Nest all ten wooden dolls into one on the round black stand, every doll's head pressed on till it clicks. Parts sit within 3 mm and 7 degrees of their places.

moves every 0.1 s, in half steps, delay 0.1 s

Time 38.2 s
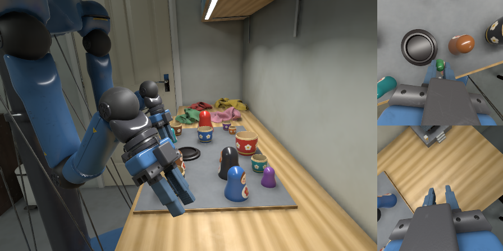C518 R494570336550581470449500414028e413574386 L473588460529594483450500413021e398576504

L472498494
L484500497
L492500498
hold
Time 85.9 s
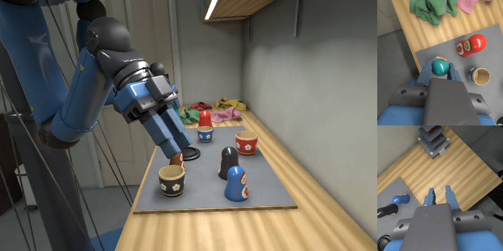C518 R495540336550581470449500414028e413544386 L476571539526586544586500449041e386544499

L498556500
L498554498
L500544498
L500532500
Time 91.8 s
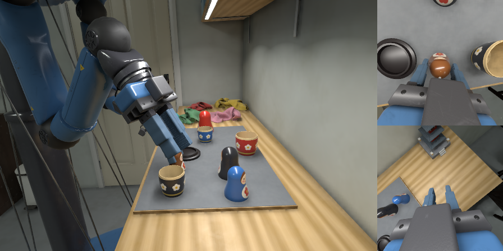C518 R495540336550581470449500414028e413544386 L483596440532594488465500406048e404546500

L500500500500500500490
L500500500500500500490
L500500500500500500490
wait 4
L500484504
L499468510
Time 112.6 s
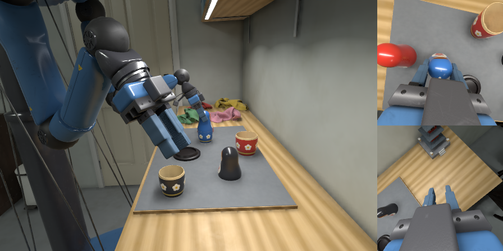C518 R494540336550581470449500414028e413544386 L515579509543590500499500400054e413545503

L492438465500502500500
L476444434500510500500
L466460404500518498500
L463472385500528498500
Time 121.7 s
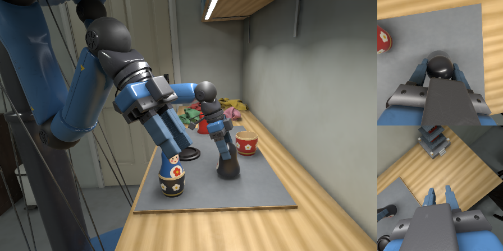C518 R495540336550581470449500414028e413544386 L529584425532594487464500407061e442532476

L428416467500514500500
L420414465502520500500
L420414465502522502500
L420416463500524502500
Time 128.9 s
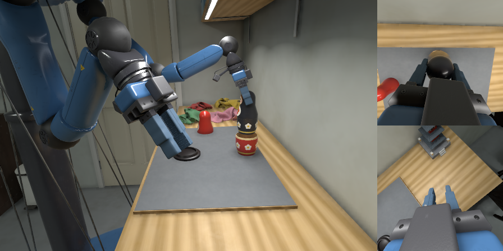C518 R495540336550581470449500414028e413544386 L558552471534594493482500402061e463521490

hold
hold
L500514500
L498536500
L498560500
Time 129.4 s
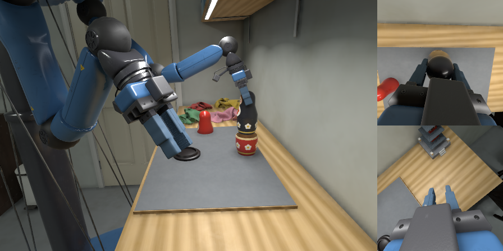C518 R495540336550581470449500414028e413544386 L558553471534594493482500402061e463521490

L500572500
L498570500
L498560500
L498542500
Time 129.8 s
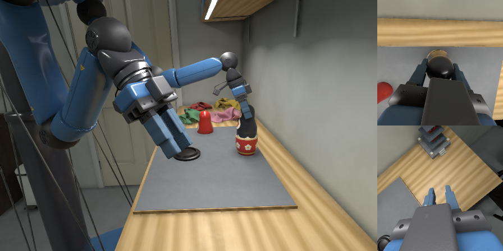C518 R495540336550581470449500414028e413544386 L558570471534594493482500402061e460524490

L498526500
L498510500
L498502500500500500513
hold
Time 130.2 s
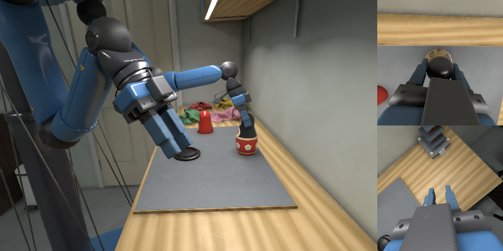C518 R495540336550581470449500414028e413544386 L558575471534594493482500402061e459524490

hold
hold
hold
hold
L500484500
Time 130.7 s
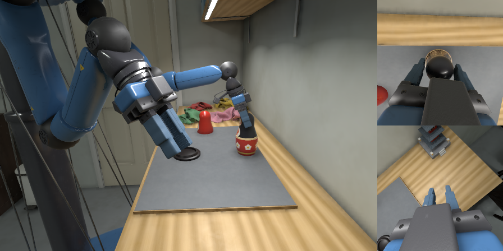C518 R495540336550581470449500414028e413544386 L558575471534594493482500402074e459524490

L500466502
L498444504
L493432512
L482442531
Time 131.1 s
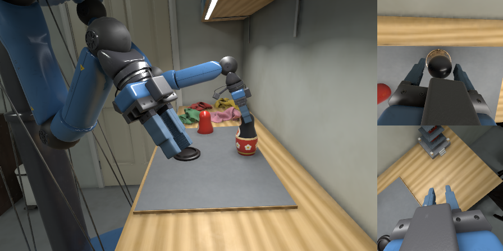C518 R495540336550581470449500414028e413544386 L558566472535594493482500402074e460524491

L469466554500496500500
L457492579500492500500
L448512597500488500500
L441522605500482502500
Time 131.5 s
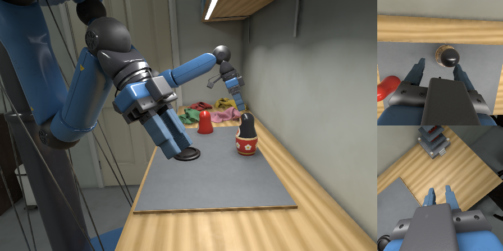C518 R495540336550581470449500414028e413544386 L550560485535593495485500401074e452530498

L441524607500478502507
L441524607502478500500
L441526607502478500500
L441524607500478502500
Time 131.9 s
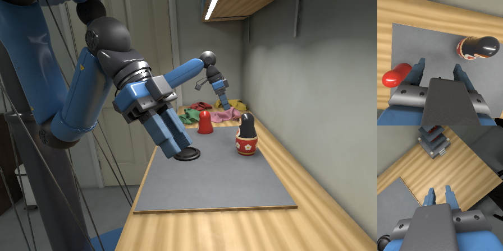C518 R495540337550581470449500414028e413544386 L537566509535594500501500400081e439537505

L441524605500480502500
L444524601502484502500
L448522593502490500500
L457518577500494500500
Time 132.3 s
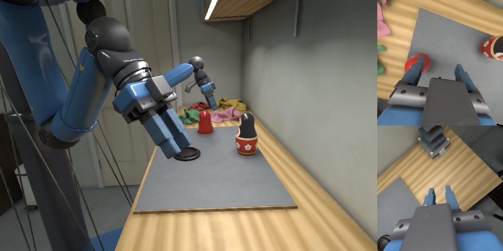C518 R495540336550581470449500414028e413544386 L525571531534594505515500401081e430541510

L466512560
L477508541
L486506525
L493504514
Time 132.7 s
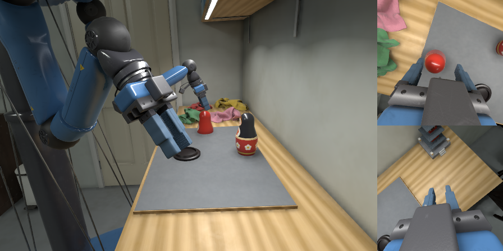C518 R495540337550581470449500414028e413544386 L518573542534594505516500401081e427542512

hold
L498500502
hold
hold
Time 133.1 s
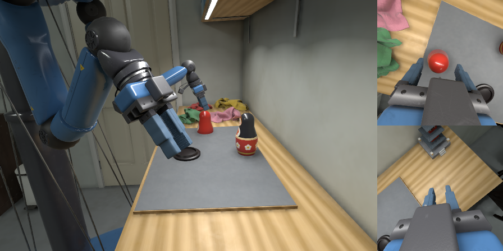C518 R495540336550581470449500414028e413544386 L517574544534594505516500401081e426542512

hold
hold
L500510500
L500524500
L500540500
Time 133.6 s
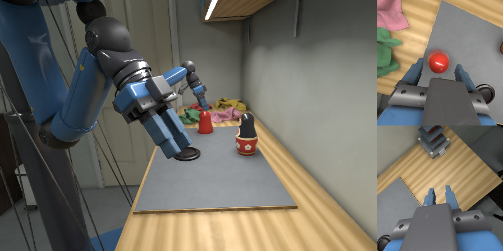C518 R495540336550581470449500414028e413544386 L517577544534594505516500401081e426542512

L500552500
L500552500
L500544500
L500532500
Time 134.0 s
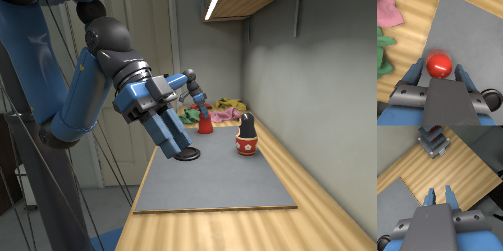C518 R495540336550581470449500414028e413544386 L517586544534594505516500401081e424542511

L498522500
L498512500
hold
hold
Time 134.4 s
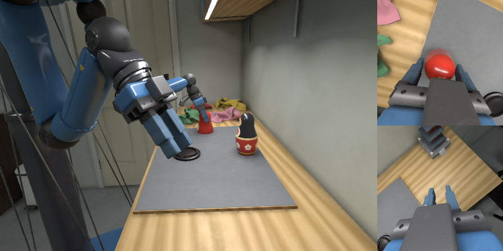C518 R495540336550581470449500414028e413544386 L517591544534594505516500401081e424543511

L500498500500500500460
L500498500500500500460
L500498500500500500460
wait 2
L500500500500500500460
L500500500500500500490
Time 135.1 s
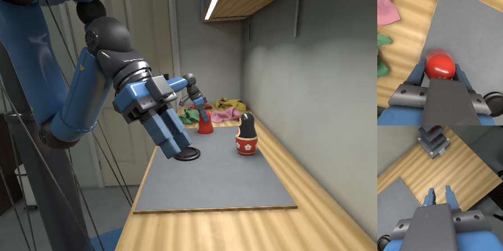C518 R495540336550581470449500414028e413544386 L517591544534594505516500401067e424543511

L500500500500500500490
L500500500500500500490
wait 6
L502500500
hold
hold
hold
L504486494
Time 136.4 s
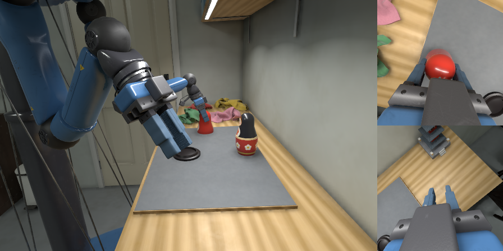C518 R495540336550581470449500414028e413544386 L517591544534594505516500401067e424542511

L509468485
L520450463500502500500
L532436442500504500500
L543428423500508500500
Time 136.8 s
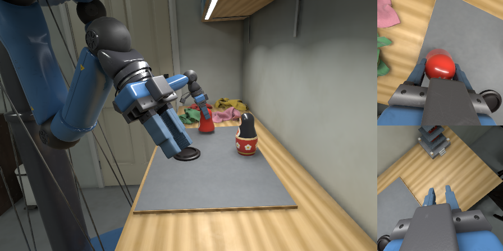C518 R495540337550581470449500414028e413544386 L521583539534594505515500401067e427542510

L550428409500512500500
L554426403500516500500
L554426403500520500500
L554426403498522500500
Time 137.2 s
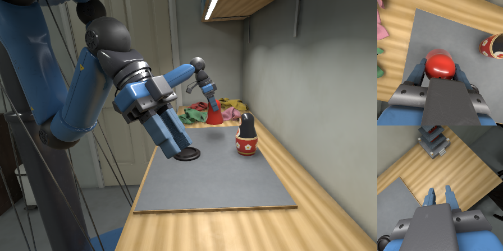C518 R495540336550581470449500414028e413544386 L532567519534594502505501400067e439538506

L552428403498522500500
L552428403500520500500
L552428403500518500500
L552434401498516500500
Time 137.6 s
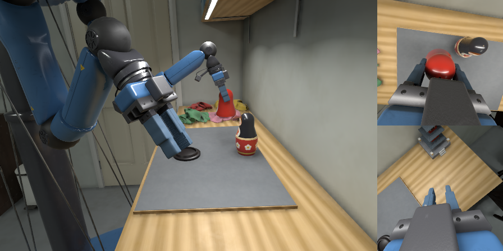C518 R495540337550581470449500414028e413544386 L542553500534594497491500400067e450532502

L552446403498512500500
L547470415500508498500
L538490430500504498500
L527500450
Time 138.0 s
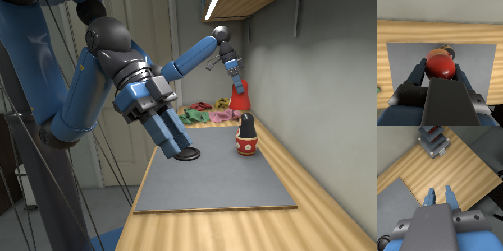C518 R495540336550581470449500414028e413544386 L554542478533594494482500402067e464520491

L518502469
L509502485
L502500494
L500498498
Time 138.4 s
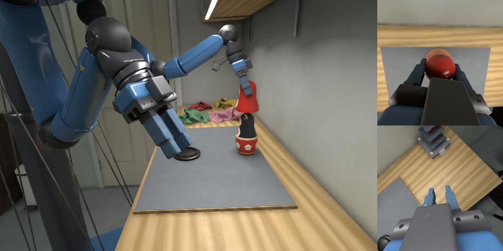C518 R495540336550581470449500414028e413544386 L558542471534594494482500402067e466518489

hold
hold
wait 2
L498514500
L498530500500500502500
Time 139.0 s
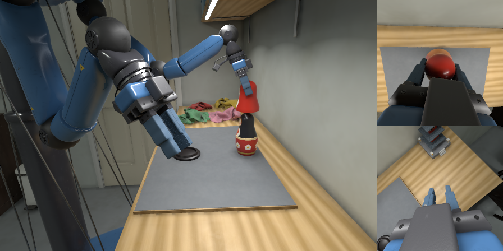C518 R495540336550581470449500414028e413544386 L558542471534594494482500402067e465518489

L498550500
L498564500
L500574500
L500570500
